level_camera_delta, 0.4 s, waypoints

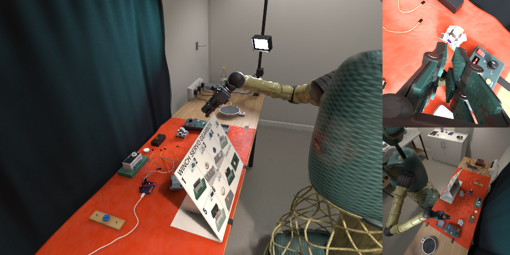R 60 530 1108, -70 71 -5, -8 -1 100, 10. Base. Camera 701, -2 50 87, 100 5 0

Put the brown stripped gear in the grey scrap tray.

R588567560500525501490 B500500500
